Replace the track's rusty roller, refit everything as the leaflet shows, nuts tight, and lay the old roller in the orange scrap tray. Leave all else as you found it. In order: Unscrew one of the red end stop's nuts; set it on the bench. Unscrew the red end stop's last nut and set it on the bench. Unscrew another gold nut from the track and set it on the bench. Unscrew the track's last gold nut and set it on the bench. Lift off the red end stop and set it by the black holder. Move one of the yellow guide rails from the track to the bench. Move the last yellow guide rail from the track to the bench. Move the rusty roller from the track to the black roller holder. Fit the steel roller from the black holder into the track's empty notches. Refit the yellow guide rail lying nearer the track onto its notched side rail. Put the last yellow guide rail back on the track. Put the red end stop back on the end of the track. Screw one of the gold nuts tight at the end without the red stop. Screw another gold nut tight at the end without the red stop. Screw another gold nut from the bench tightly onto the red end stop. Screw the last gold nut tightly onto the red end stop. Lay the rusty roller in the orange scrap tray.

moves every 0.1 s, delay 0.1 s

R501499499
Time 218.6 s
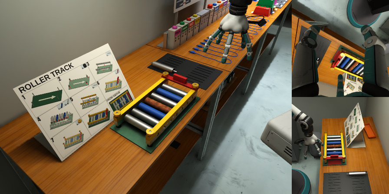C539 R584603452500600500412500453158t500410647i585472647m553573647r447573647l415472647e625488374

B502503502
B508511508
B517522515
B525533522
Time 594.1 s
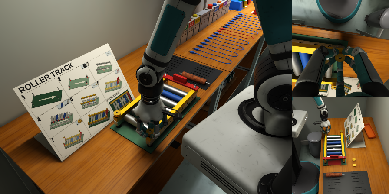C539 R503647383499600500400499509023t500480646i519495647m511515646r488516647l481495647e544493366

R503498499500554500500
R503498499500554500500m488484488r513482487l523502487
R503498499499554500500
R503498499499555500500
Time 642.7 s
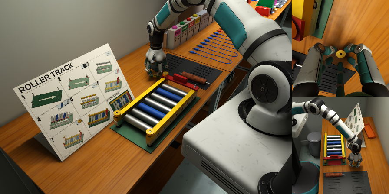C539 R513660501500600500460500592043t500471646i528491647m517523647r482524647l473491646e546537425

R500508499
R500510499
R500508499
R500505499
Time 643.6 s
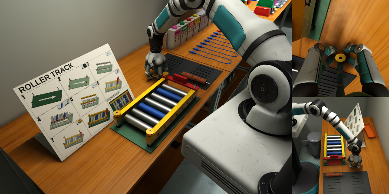C539 R513664501500600500460500592042t500471646i527491647m517523647r483523647l473491646e546540426

Rt500504500i495502500m497496500r503496500l504502500
Rt500504500i495502500m497496500r503496500l504502500
Rt500504500i495502500m497496500r503496500l504502500
Rt500504500i495502500m497496500r504496500l504501500
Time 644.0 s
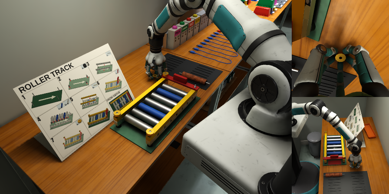C539 R513664501500600500460500592030t500477646i522493647m513518647r486519647l478493646e546540426

Rt500504500i494502499m497495499r504495499l504501500
Rt500504500i499500499m500500499r501499499l500499500
Rt500502499i494502497m497496497r503496497l504501498
Rt500506496i489504494m493491494r507491494l510503494
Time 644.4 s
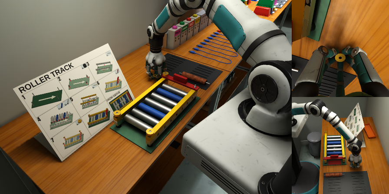C539 R512664501500600500460500592026t500479647i520494647m513517647r488517647l479493647e546540426

Rt500510494i483505491m490486491r510486491l516505491
R501498499i484505491m490487492l515505492
R501492499
R501485499
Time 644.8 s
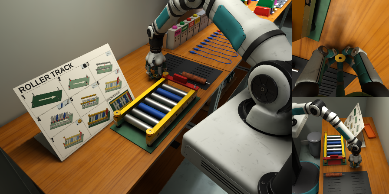C539 R513664501500600500460500592023t500480646i518494647m511515646r488515646l480493646e546539426

R500482500m491488493r510488492
R500483499t500508496i487504493m492490494r508490494l512505494
R501490499t500506497i489503495m494492496r507492495l510504496
hold
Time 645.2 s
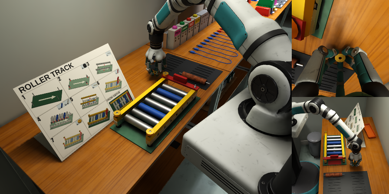C539 R512658501500600500460500592023t500480646i518494647m511516646r488515646l480493646e546535425

R501499499t500507496i487503494m493490494r508490494l512504494
Rt500509496i485504492m491489493r509489493l513505493
R500498499t500510495i484504491m490488492r510488492l514505492
R500493499500498500500
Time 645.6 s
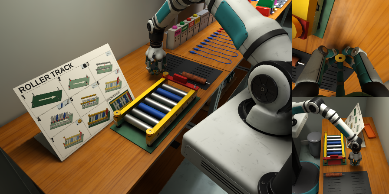C539 R513657501500600500460500592023t500480646i519494647m512516647r489516646l480494646e546535425

R501486500500495500500
R501474500500491500500
R501464499500487500500
R504457495500482500500
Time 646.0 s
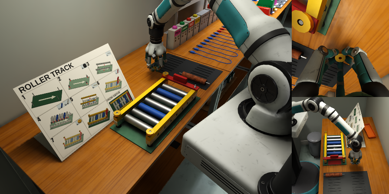C539 R513648501500600500448500586023t500480646i518494647m512515647r489516646l480494646e548530422

R509458490500475500500
R520471478500464500500
R530486466500455500500
R536495460500451500500
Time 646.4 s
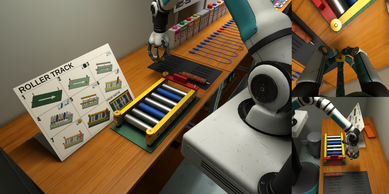C539 R520636492500600500413500550023t500480646i518494647m512516647r489516646l480494646e553515414

R537497459500450500500
R536498460499450499500
R535498461499451499500
R534499461500452500500
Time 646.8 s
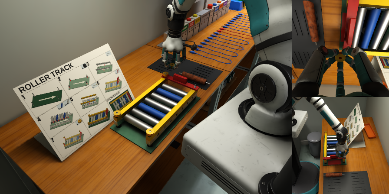C539 R536635475500600500402500479023t500480646i518494647m512516647r489516646l480494646e561504404

R535499461500453500500
R535498461500453499500
R534498462500452499500
R529504467499452500500
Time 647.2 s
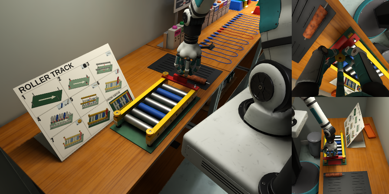C539 R550635459500600501439500421023t500480646i518494647m512516647r489516646l480494646e568496393

R523511474499454500500
R514514485500463499500
R506511493500475499500
R502507497500487500500
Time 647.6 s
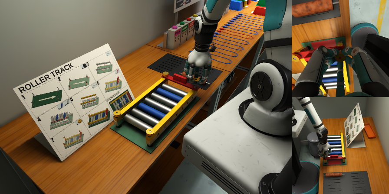C539 R557640452500600500489500401023t500480646i518494647m512516647r489516646l480494646e570495393

R501502499500495500500m489489492r509488492
hold
R501499500
Rt500509495i485504492r509489493l513505493
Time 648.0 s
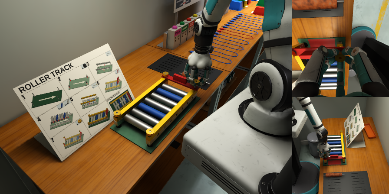C539 R557641452500600500493500400023t500480646i518494647m511516646r488515646l480494646e570495393

Rt500506497i489502495m492492495r507492495l510504495
hold
R500500500
R500501500
R500501500
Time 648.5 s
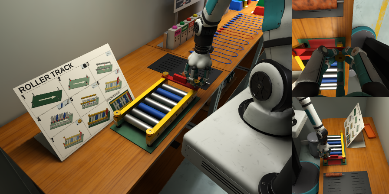C539 R557641452500600500493500400024t500480646i519494647m511516647r488516647l480494646e570496394

hold
hold
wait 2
R501502499
R501505499
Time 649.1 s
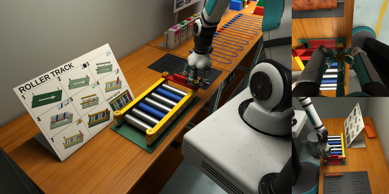C539 R557642452500600500493500400024t500480646i519494647m511516647r488516647l480494646e569496394

R501507499
R501507500
hold
Rt500507497i488503494m492491494r507491495
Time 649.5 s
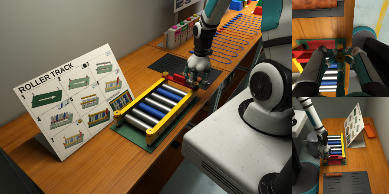C539 R557644452500600500493500400024t500480646i518494647m511516647r488516647l480494646e569497396

Rt500508496i486503493m491490493r508489493l513504494
Rt500506497i489502494m492492494r507491495l510503495
hold
Rm493492495l511504495
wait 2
R501500499500522500500
R501500499500544500500
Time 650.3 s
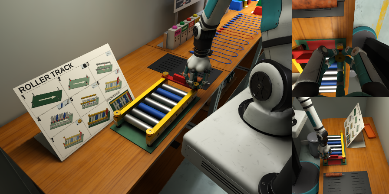C539 R557644452500600500481500402024t500480646i518494647m511516647r488516647l480494646e569497396

R501499499500554500500
R501500499500555500500t500508496i487504493m491491493r508489493l513503493
R501500499500554500500t500509496i486504493m490490493r509489493l514504493
R501499499500554500500t500510495i485504492m489489492r510487491l515504491
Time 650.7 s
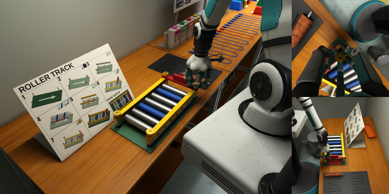C539 R557644452500600500417500445023t500480646i518494646m511516646r488516647l480494646e569497396

R501499499500554500500
R502500499500554500500t500509495
R502499499499554500500
R502499499499554500500
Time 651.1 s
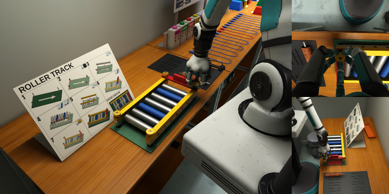C539 R557644452500600500402500521023t500481646i518494646m511516646r488516647l480494646e569497396

R502499499500554500500
R502499499500554500500
R502499499500555500500
R502499499500555500500
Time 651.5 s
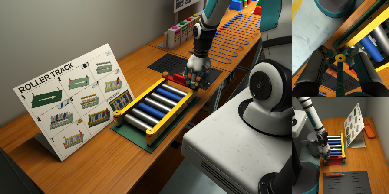C539 R557645452500600500456500590023t500481645i518494646m512516646r489516647l480494646e569497396

R502499499500554500500
R502499499500554500500
R502499498500554500500
R502499498500554500500
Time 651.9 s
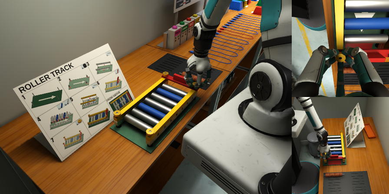C539 R557645452500600501524499597023t500481646i519494647m512516647r489516646l481494646e569497396

R501499498499554500500
R501499498499554500500
R502499498500554500500
R501499498500554500500
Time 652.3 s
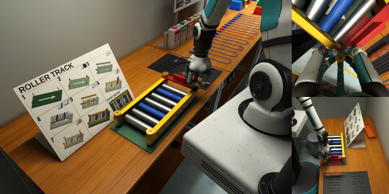C539 R557645452500600500586500550023t500480646i519494647m512515646r489516646l481494646e569497396

R501499498500554500500r508487492l514504493
R501499499500554500500
R501499499500554500500
R501499499499555500500m489490492r508489493l513504493
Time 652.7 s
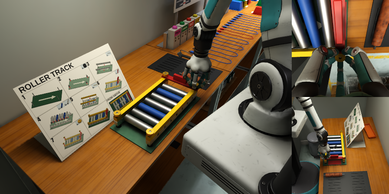C539 R557645452500600500596500473023t500480646i519494647m512515646r489515646l480493646e569497396

R501500499499555500500t500504498i493502497m495495497r504495497l507502497
R501500499500554500500t500501500i500500501m501500500r501500500l500501500
R501499499500544500500t500499500i501500500r500501500l499500500
R501500499500523500500m501501500
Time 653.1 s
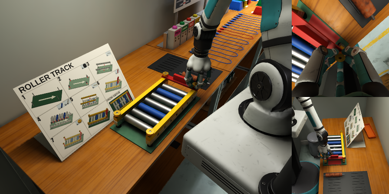C539 R557645452500600500552500415026t500479646i520493648m513516647r488516647l479493647e569497397

R501500499t500499499i501500499r499500499
Rt500499500i502500500m500502500r499501500l499499500
Rt500497500i504499500m501504500r498503500l497499500
Rt500497500i503499500m501503500
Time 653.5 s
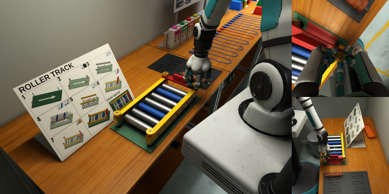C539 R557645452500600500547500412030t500476646i522493647m514518647r487518647l477493646e569497397

R501499499500492500500r499502500
R501499499500472500500t500499500i502499500m501502500r498502500l499500500
R500499500500454500500
R500498500500447500500
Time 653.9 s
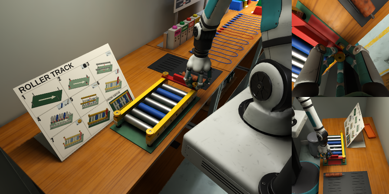C539 R557645452500600500576500435035t500474646i524492647m515520647r485520647l475492646e569497397

R501498499500446501500
R501497499500446501500
R501497499500446500500
R501497500501446500500
